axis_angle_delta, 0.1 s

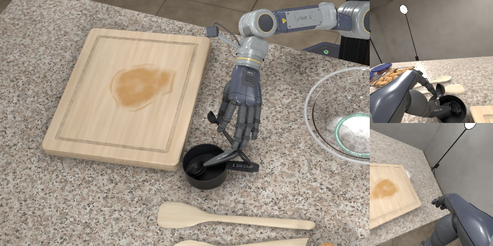R 593 2 346, 0 0 -100, 100 0 0, 96, tips 15 -12 123, 21 106 124, 4 106 125, -13 107 122, -28 104 102. L 637 521 143, 55 15 -82, -22 -93 -31, 50, tips 19 -35 125, 21 -62 126, 4 -139 114, -15 -134 108, -36 -120 89. Camera 905 1315 1264, -14 -59 -80, -93 36 -11

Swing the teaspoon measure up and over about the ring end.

right position: 0.0 0.0 0.0; rotation: 0.77 -0.63 0.10 0.1
left position: 0.6 -0.2 -0.3; rotation: 0.25 0.91 0.33 4.6; gripper: 3.5; thumb: 0.0 -0.5 -0.1; index: 0.0 0.6 -0.2; middle: 0.0 0.0 0.0; ring: 0.0 0.0 0.0; little: 0.0 0.0 0.0
